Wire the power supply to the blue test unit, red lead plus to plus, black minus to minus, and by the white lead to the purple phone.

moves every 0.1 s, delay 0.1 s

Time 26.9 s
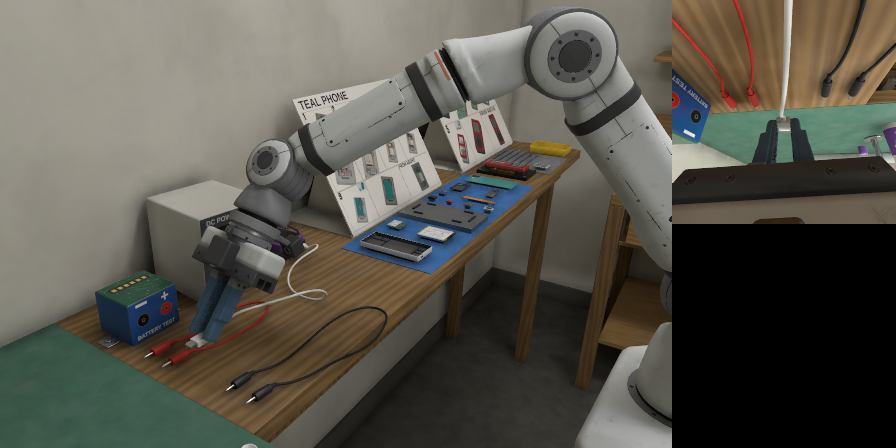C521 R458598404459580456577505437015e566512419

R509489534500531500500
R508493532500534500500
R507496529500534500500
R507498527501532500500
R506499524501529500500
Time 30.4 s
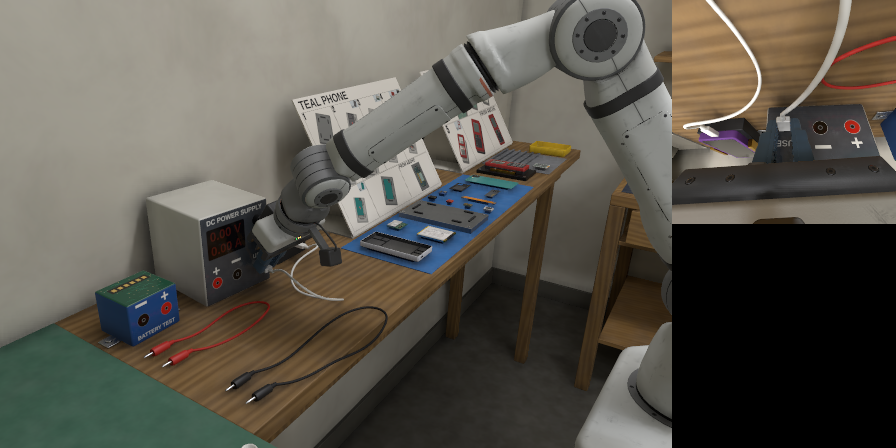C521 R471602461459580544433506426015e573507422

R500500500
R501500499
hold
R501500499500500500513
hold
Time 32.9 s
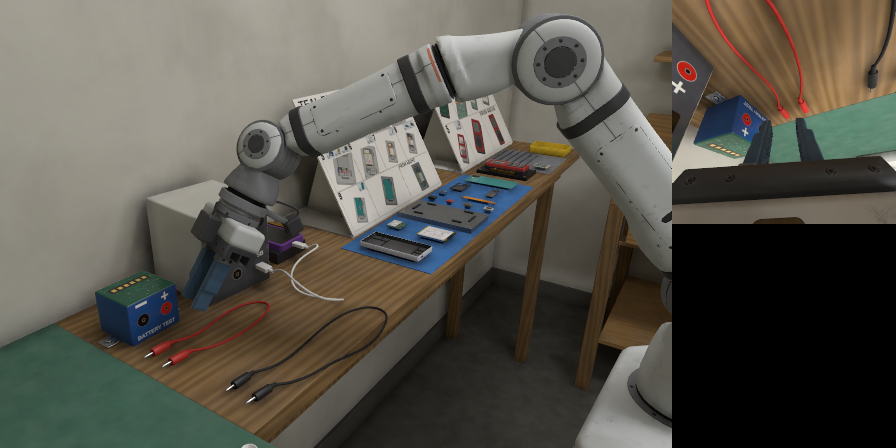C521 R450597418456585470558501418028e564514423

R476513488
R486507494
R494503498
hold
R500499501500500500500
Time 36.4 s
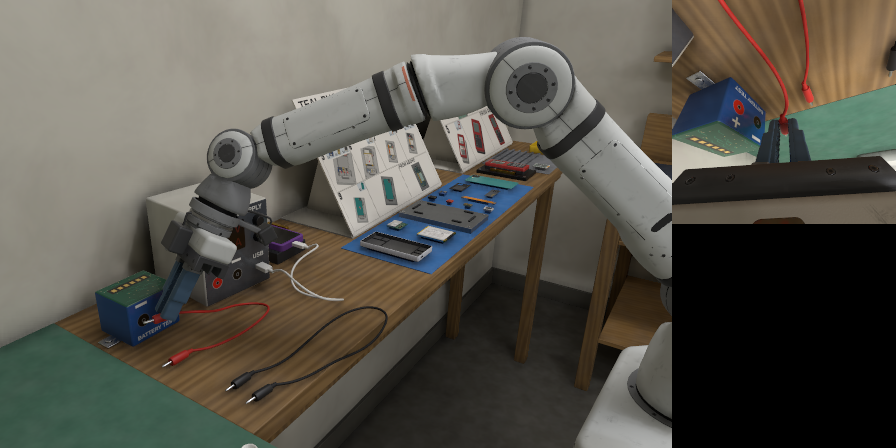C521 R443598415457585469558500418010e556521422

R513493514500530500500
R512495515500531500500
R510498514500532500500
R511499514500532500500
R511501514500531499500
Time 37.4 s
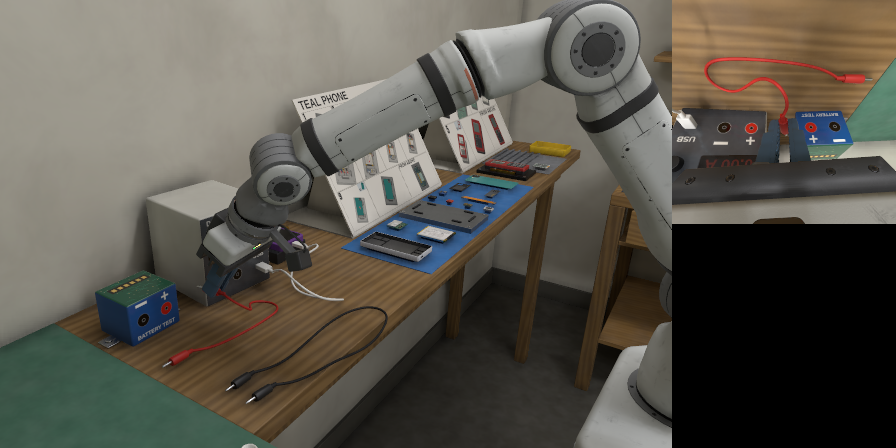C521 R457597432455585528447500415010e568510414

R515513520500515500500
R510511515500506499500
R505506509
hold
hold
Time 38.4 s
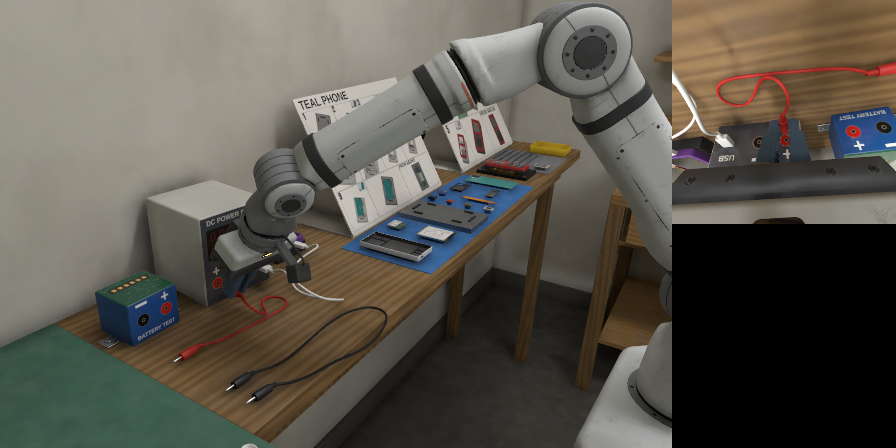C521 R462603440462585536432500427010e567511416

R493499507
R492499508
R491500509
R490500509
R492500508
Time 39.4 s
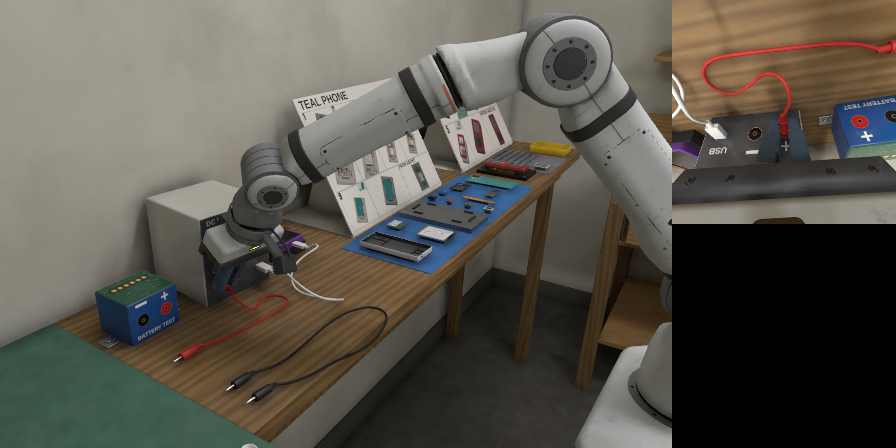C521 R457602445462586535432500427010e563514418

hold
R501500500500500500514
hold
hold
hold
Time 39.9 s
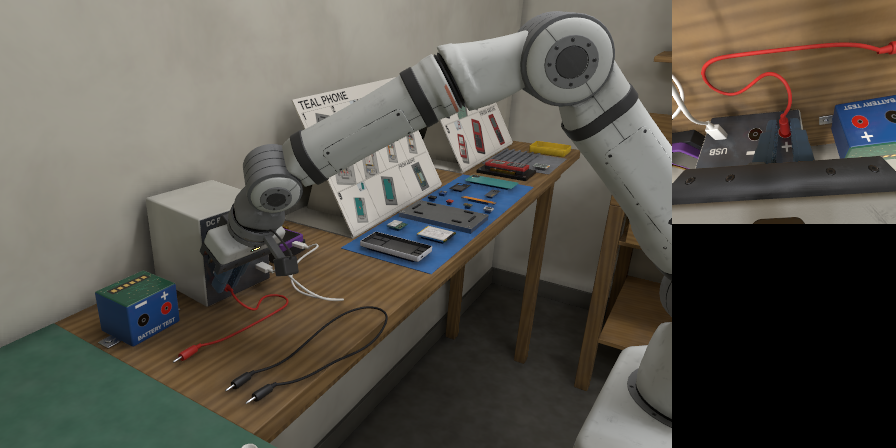C521 R457602445462585535432500426020e564514418

R501498499
R504491496
R506484492500498500500
R505483487500488500500
R502486482501477499500
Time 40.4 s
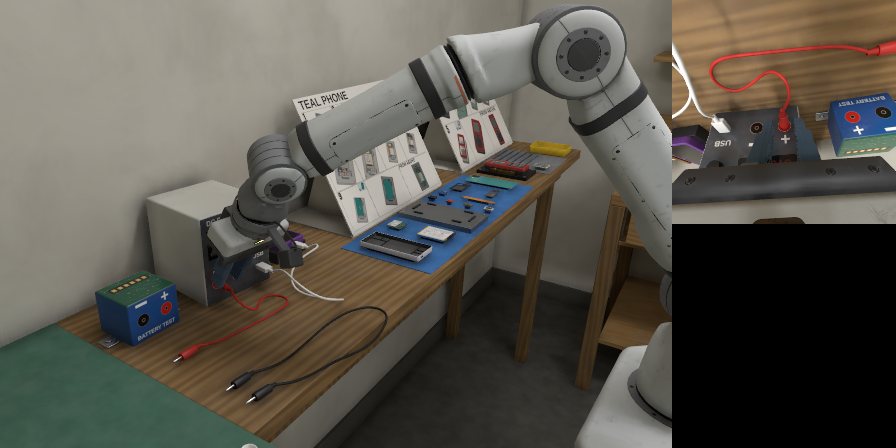C521 R459598442460585534435500424024e566512417

R500490481501470499500
R498495481500467499500
R496498483500466499500
R496499483500465499500
R496500483501465499500
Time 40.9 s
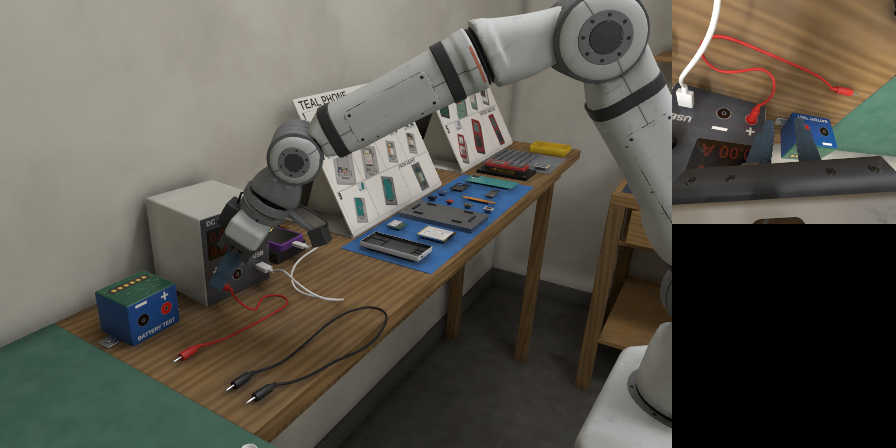C521 R458595432450586508487501401024e572507418

R496501483501466499500
R496502482500466499500
R497502481500465499500
R497504481500465499500
R496505481500465499500
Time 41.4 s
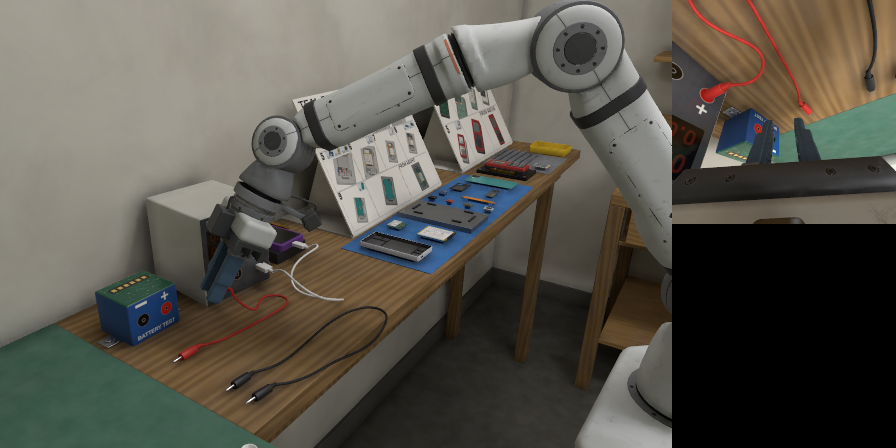C521 R456595422456587477549501413024e568511422

R494508480500466499500
R491511479501470499500
R489512480500481499500
R489511484
R494506492500499500500
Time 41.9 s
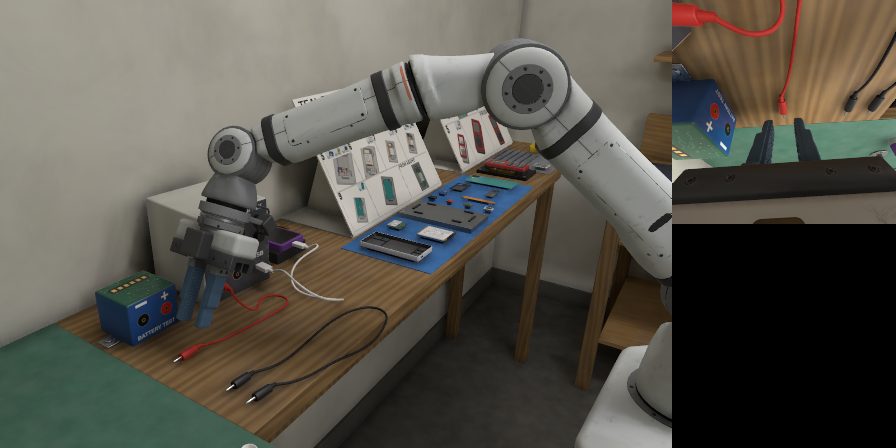C521 R452600412474588460584500446024e556522423

R498502498
R500500500
hold
R500501500
R500506500
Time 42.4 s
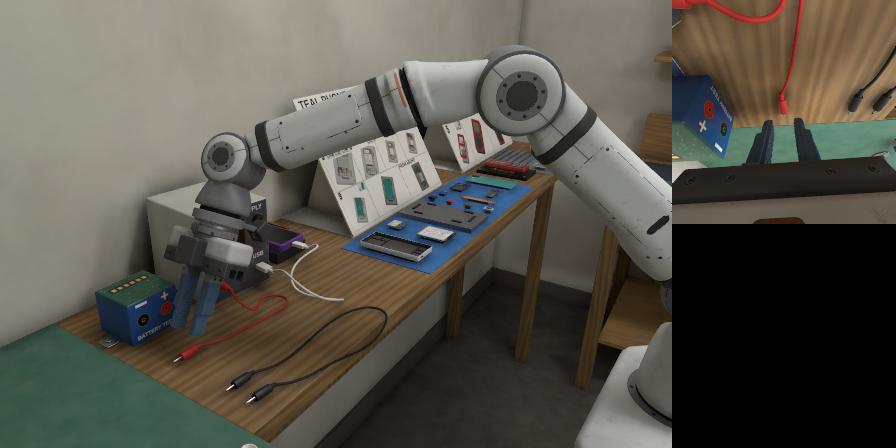C521 R451602411474588460584500446024e554524422

R500513500500499500500
R500516500
R500515500
R501511500
R500507500
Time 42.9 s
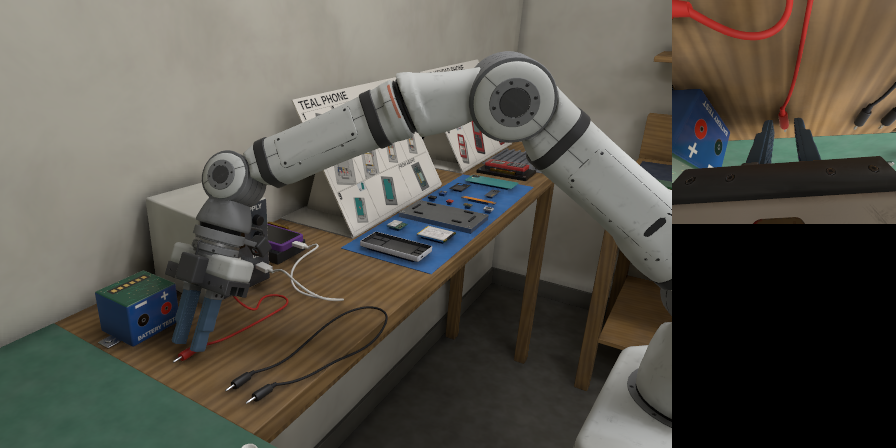C521 R451608411475588460585500447024e552525423

R500503500
R500501500
R501500500500499500476
hold
R500500500500500500500
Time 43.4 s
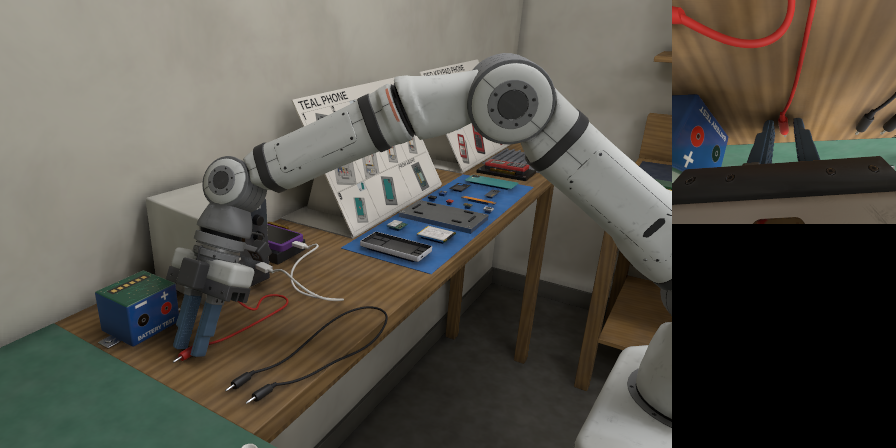C521 R451610411475588459585500447018e552526423

hold
hold
hold
R500498500
R500490500
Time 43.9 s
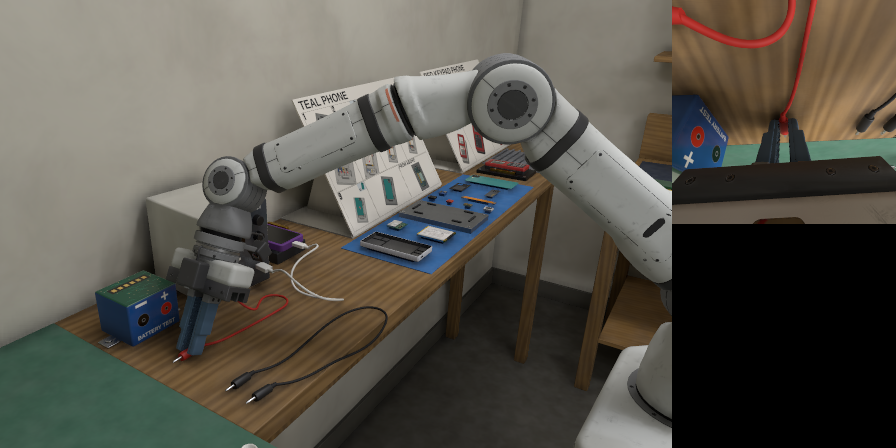C521 R451610411475588459585500447010e552526423

R500481500
R501476500
R500478500
R500486500
hold
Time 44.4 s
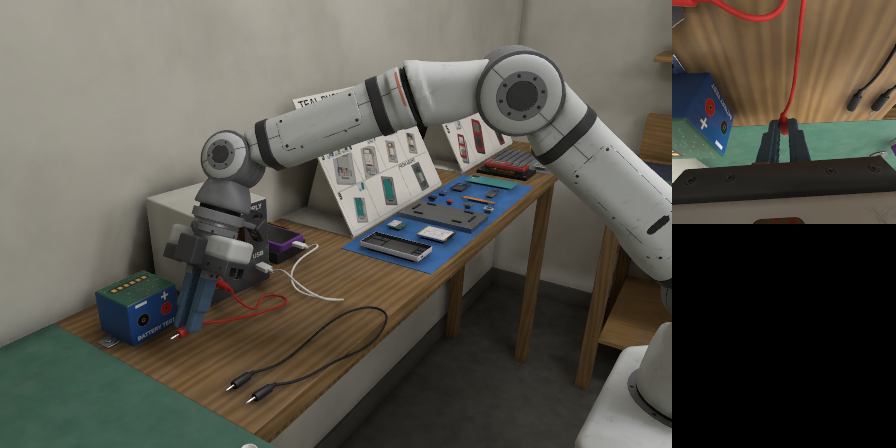C521 R451600411475588460585500447010e554524423

hold
hold
hold
hold
R498498503500510500500
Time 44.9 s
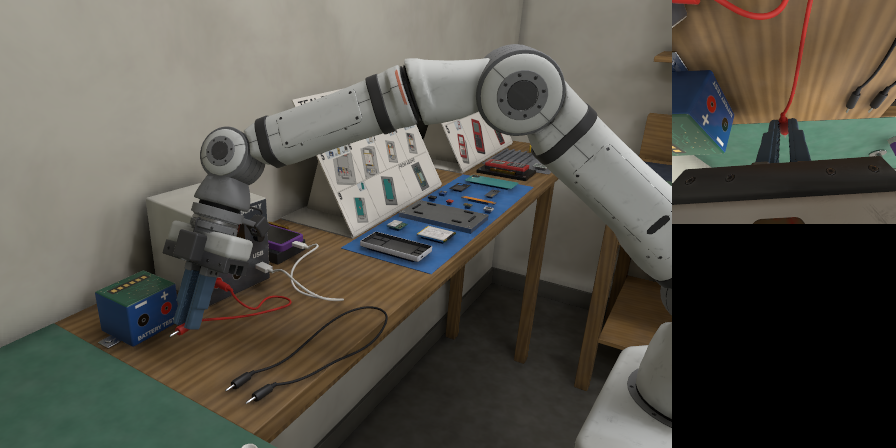C521 R451600411475588459585500447010e554523423

R497496506500521500500
R496495507500529500500
R496497507500533500500
R496499507500534500500
R498499507500534500500
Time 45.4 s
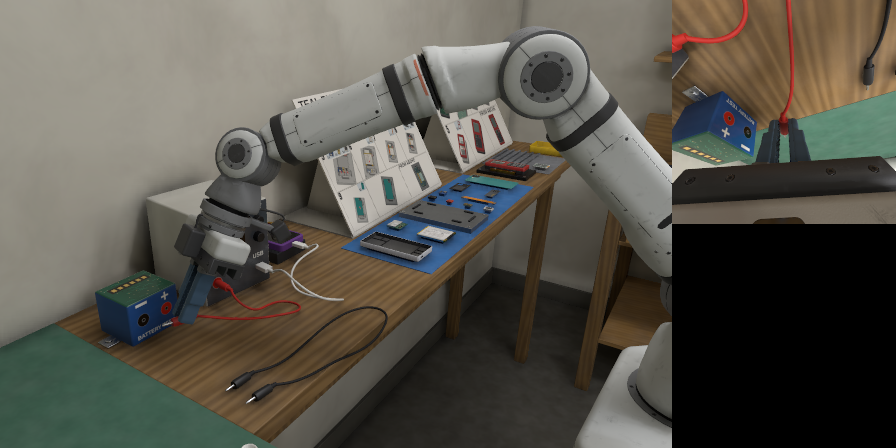C521 R449599414461588472558500418010e559518420

R498500507500535499500
R498501507500535499500
R498503507500535500500
R499503507500535500500
R500504507500535499500
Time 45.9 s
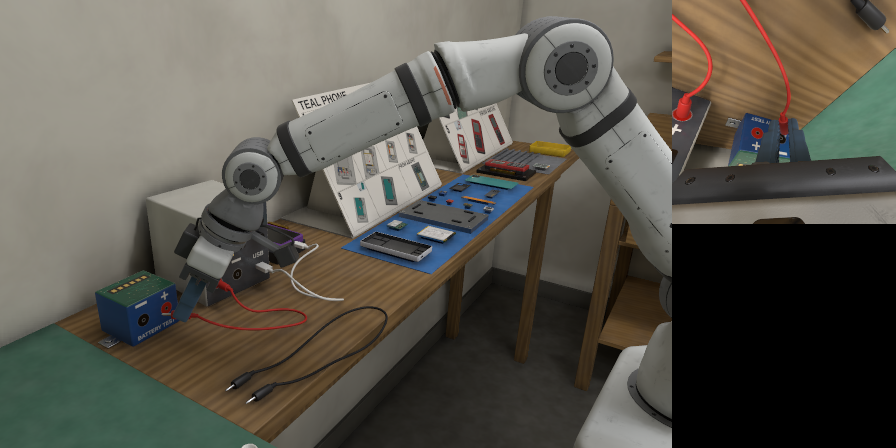C521 R448600418453588504491500400010e562515415

R500506508500534499500
R500508509500527500500
R499509509500519500500
R500506505500510500500
R500502502500504500500
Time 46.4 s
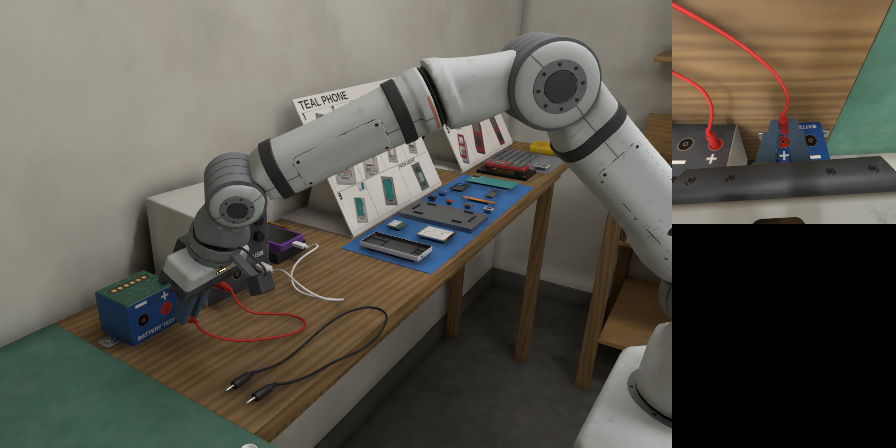C521 R447603422462589526445500416010e558519410

hold
R500500500
R499500500
R497499503
R494499506
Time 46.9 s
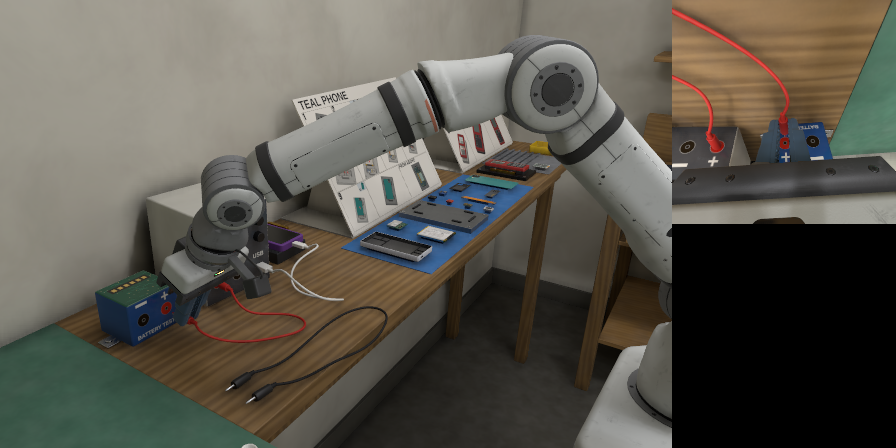C521 R447603423462589526444501417010e557520410

R492500506
R491499506
R491499507
R490500508
R489500508
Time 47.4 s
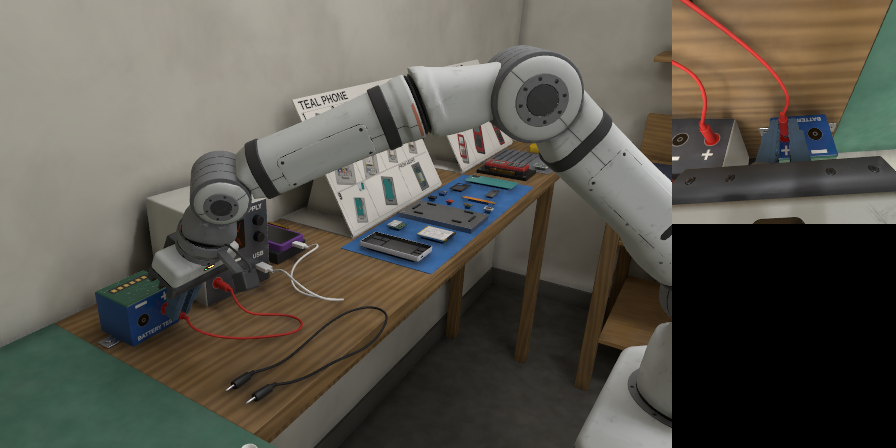C521 R443603426463589526444501417010e554523412

R488500508
R489500507
hold
R497501503
R500501500
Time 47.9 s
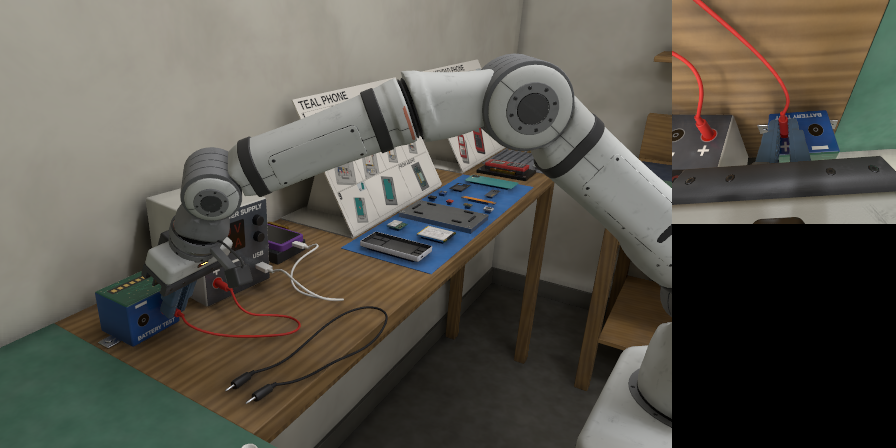C521 R442603427464590525444501417010e552525412

hold
R501500500
hold
hold
R500500500500500500514
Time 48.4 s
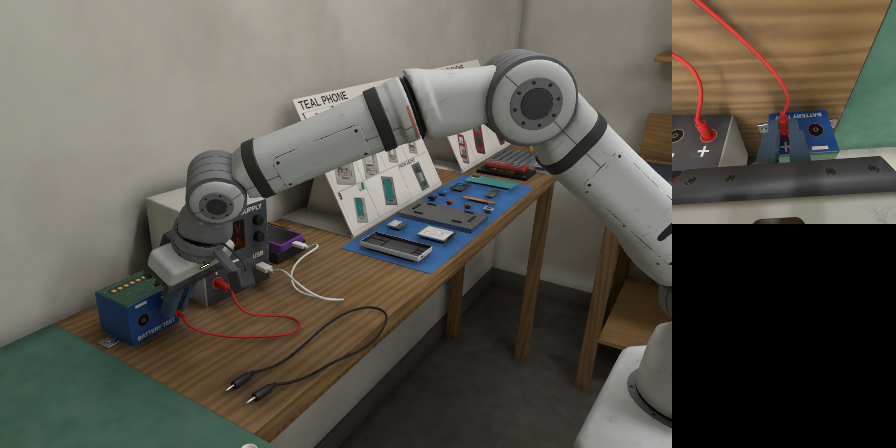C521 R442603427462589526444500417010e553524412

hold
hold
hold
hold
hold
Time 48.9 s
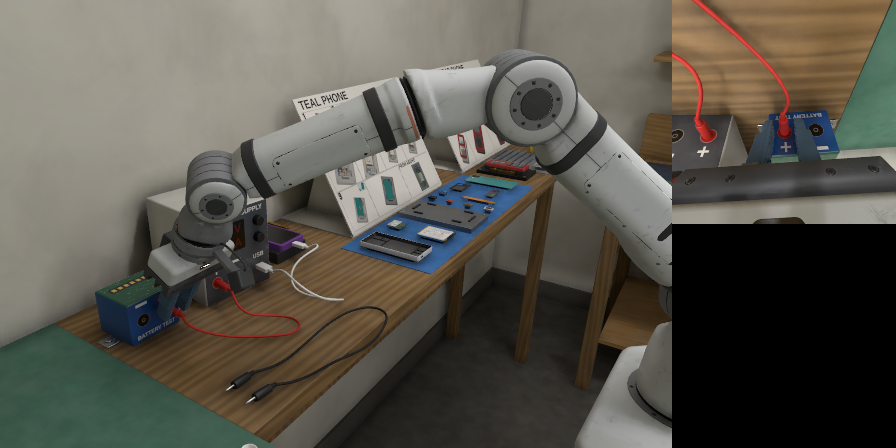C521 R442603427462589526444500417024e553524412

R502496499
R505489497
R509483492500495500500
R513481487500486500500
R515483484500478501500
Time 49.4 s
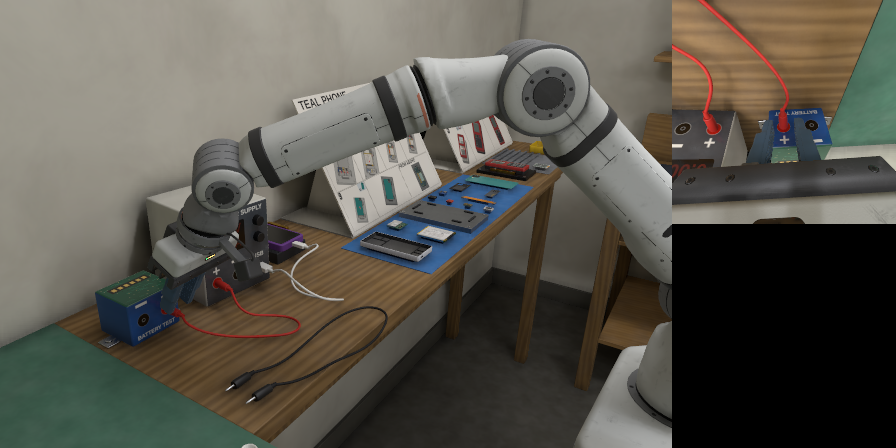C521 R444598424460589524449500414024e556521412

R515489484500472501500
R513495484500469501500
R512498484500468501500
R513499484500468500500
R513499484500468500500
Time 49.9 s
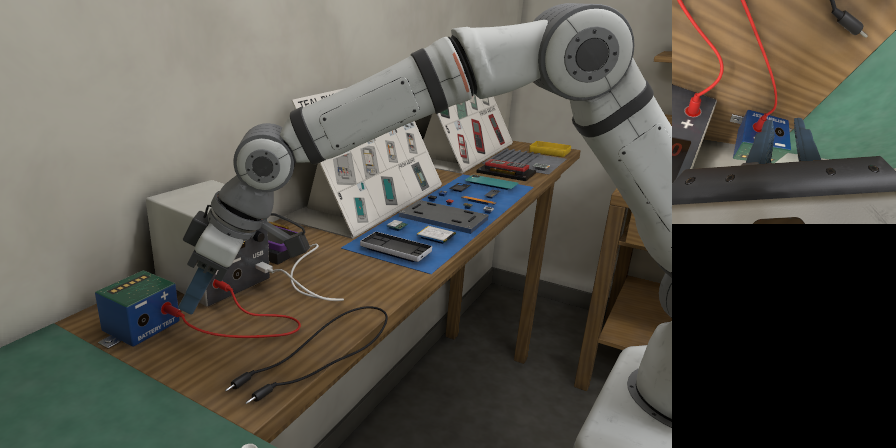C521 R452594415452588499501500400024e566512414

R514501484500468501500
R515502484500468501500
R516502483500468501500
R517505482500468501500
R520508480500470501500
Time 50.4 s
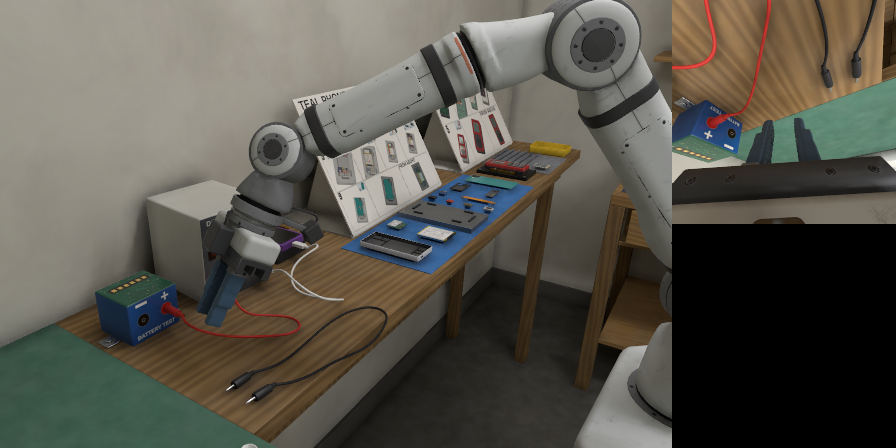C521 R460595407460587472556500417024e570509417

R523511478500474501500
R522512479500482500500
R517512483500492500500
R511509489
hold
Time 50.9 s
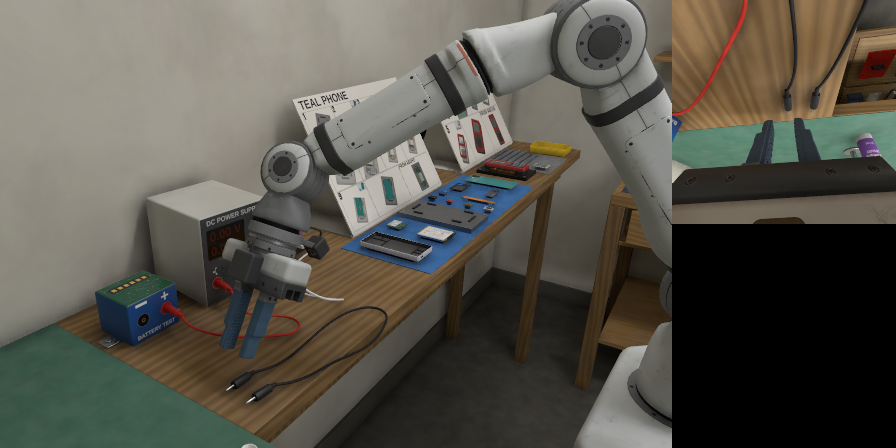C521 R470601396470587460580500440024e570509416

hold
hold
hold
R500507500500499500500
R500514500
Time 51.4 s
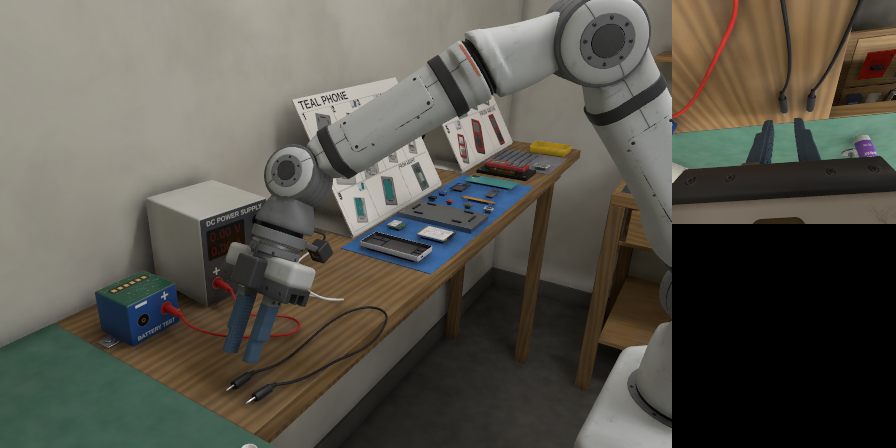C521 R471602396470587460580500440024e571508415

R500517500
R501516500
R501512500
R500507500
R500503500
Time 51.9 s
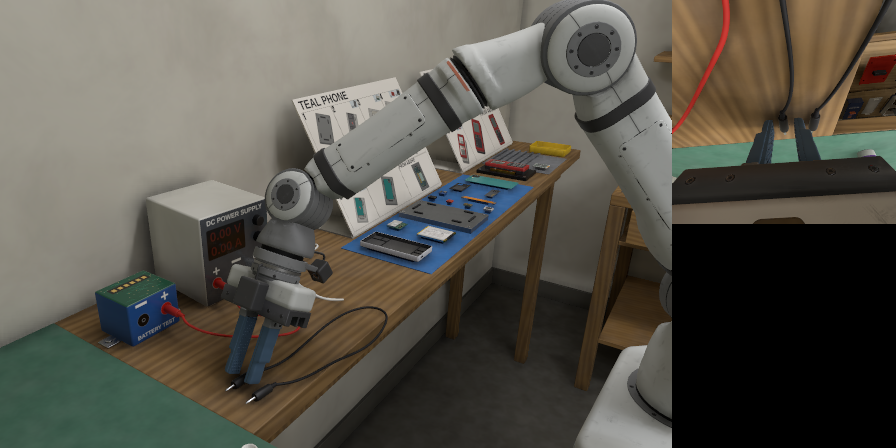C521 R471609396470587460580500441024e568510416

hold
hold
R500500500500500500476
hold
hold
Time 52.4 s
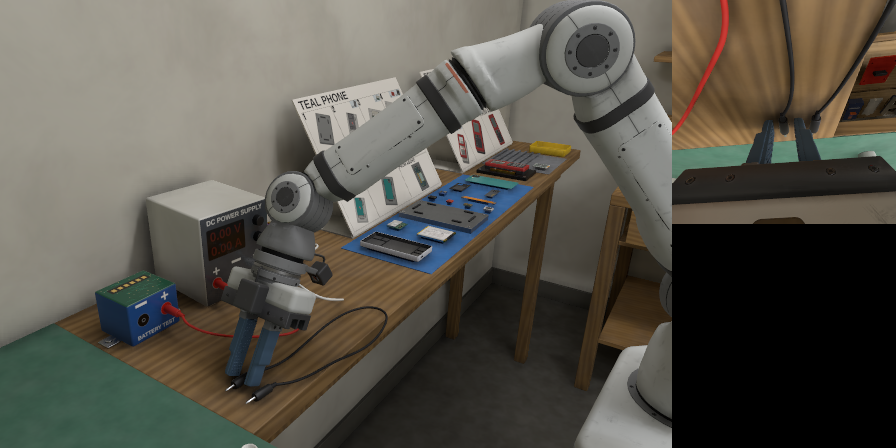C521 R471610396470587460580500441024e568511416

hold
hold
hold
R501494500
R501485500
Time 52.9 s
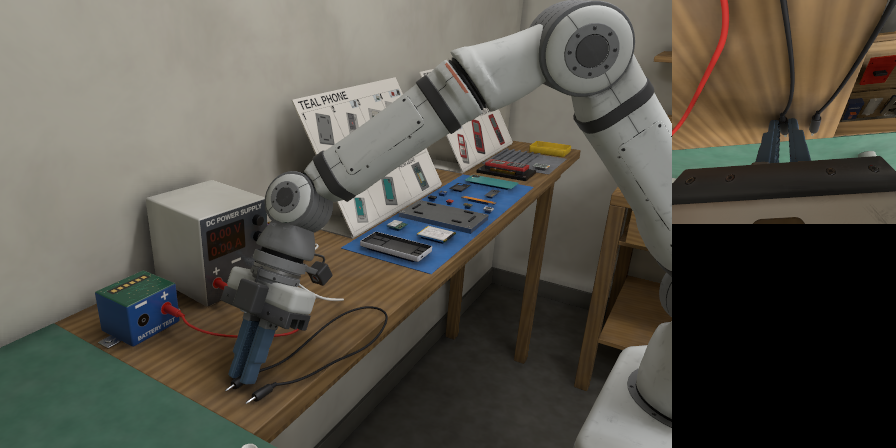C521 R471610396470587460580500441010e567511416

R500478500
R500476500
R500482500
R500491500
hold
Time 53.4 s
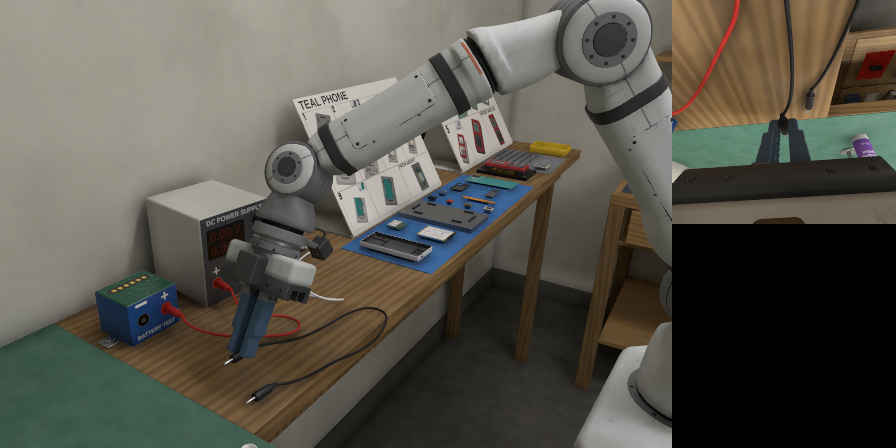C521 R471600396470587460580500440010e571508415

hold
R499493506500501500500
R499485513500504500500
R498479523501515500500
R497479529503525500500
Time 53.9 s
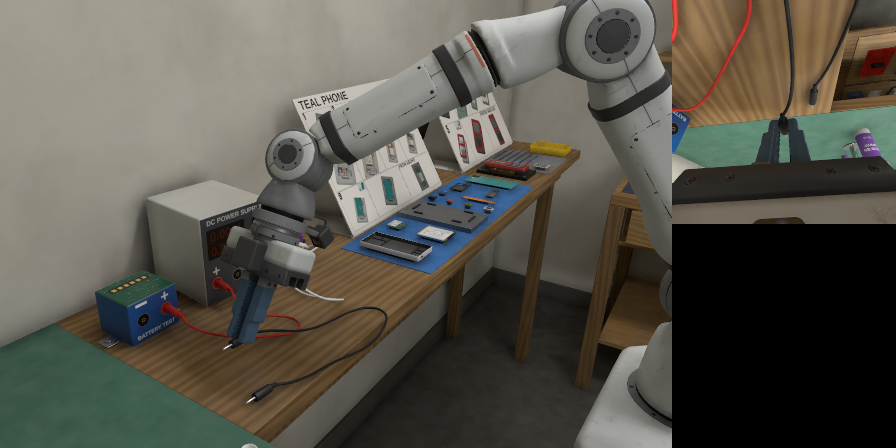C521 R471596400468587462577500436010e573507416

R496483531503531500500
R496490530503534499500
R497494528503535499500
R498496526504535500500
R499498525504535500500
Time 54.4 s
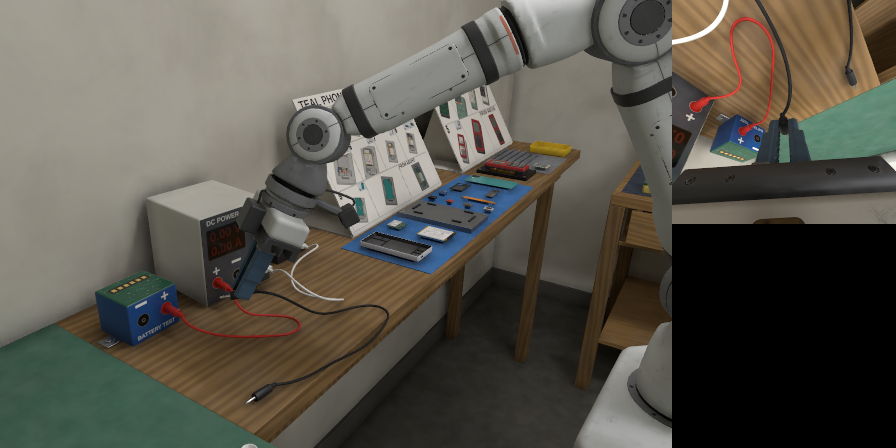C521 R469589416454589491528504404010e581502416

R499500525503535500500
R499501526503535499500
R500503527503535499500
R501506529504535500500
R501510532504533500500
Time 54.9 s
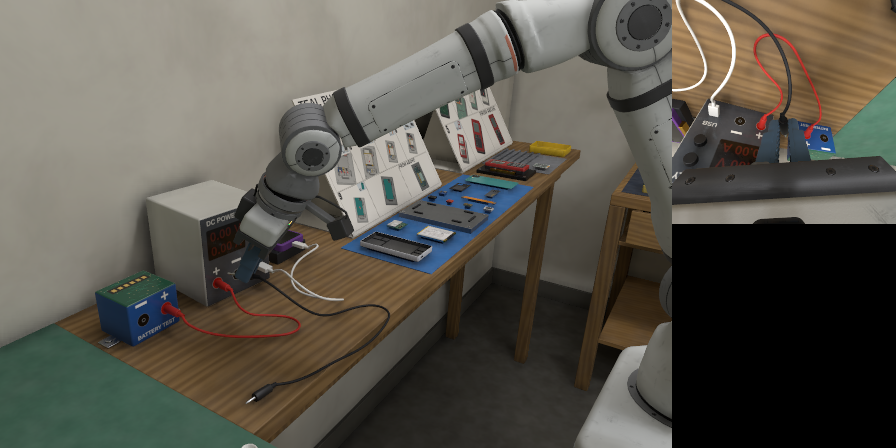C521 R468590430461588525464511407010e578504414

R501519534502526500500
R500527534501518500500
R500526527501510500500
R499520517
R500511508
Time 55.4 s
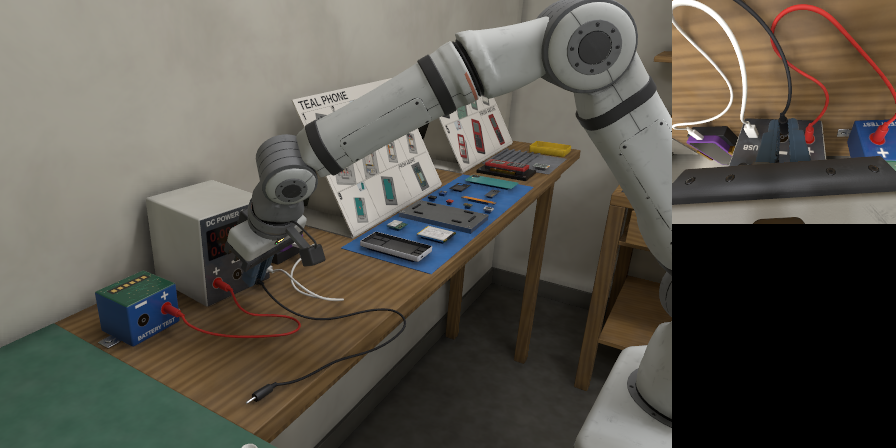C521 R468601446473587541434514426010e569510416

R501503503
hold
hold
R497499503
R494499506500501500500
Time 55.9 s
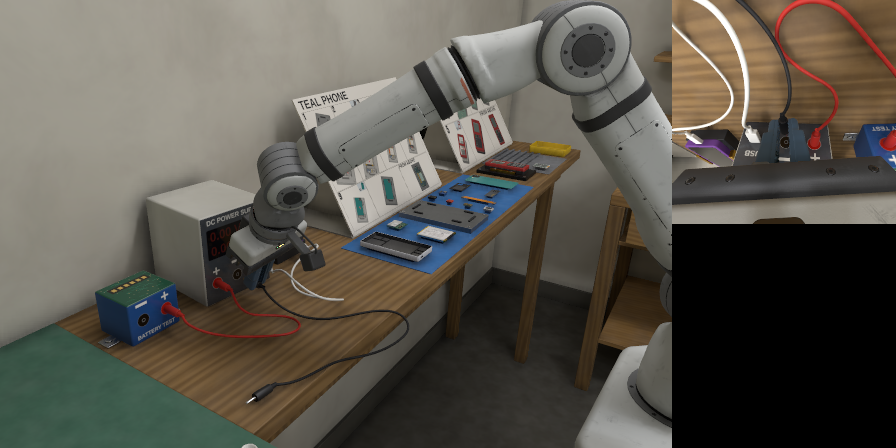C521 R468603448473587541434514426010e568511417

R492500507
R492499507
R492499508
R491500509
R490500509
